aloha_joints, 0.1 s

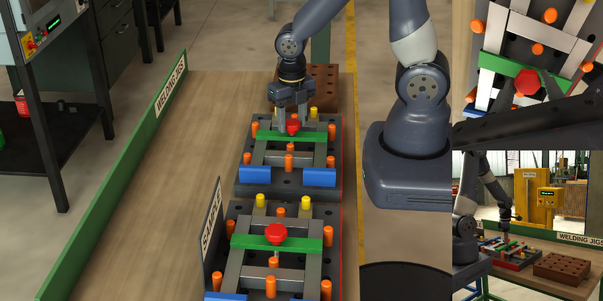R joints 6 21 119 0 39 47, 355 -33 109, 0 0 -100, -81 -59 0, 48. Torso joints 526. Base. Camera 263 1218 842, 18 -82 -54, -98 -17 -6
[0.112, 0.374, 2.078, -0.001, 0.687, 0.827, 0.44, 0.526, 0.000, 0.000, 0.000]

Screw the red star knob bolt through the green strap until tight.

[0.114, 0.379, 2.071, 0.006, 0.697, 0.383, 0.44, 0.526, 0.000, 0.000, 0.000]
